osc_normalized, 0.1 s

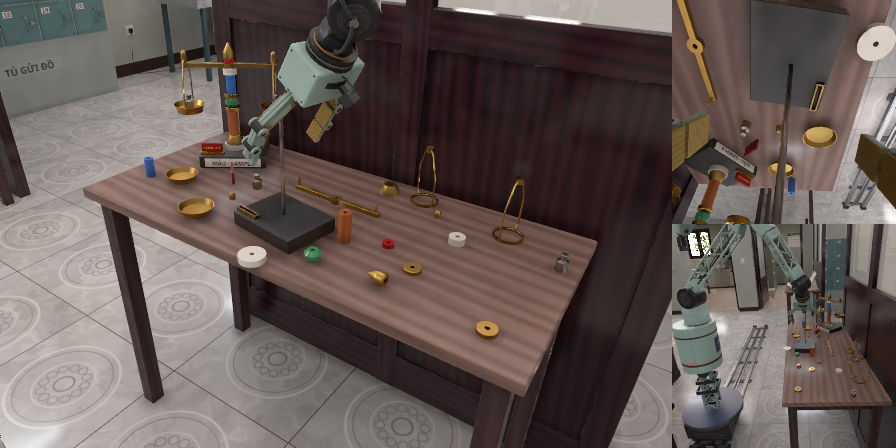R 777 -119 956, 16 50 -85, -95 31 0, 160. Base. Camera -106 -638 1365, 79 35 -50, 42 -91 2

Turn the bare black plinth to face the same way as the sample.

[0.003, 0.000, -0.056, 0.000, 0.000, 0.000, -0.82, 0.000, 0.000, 0.000]
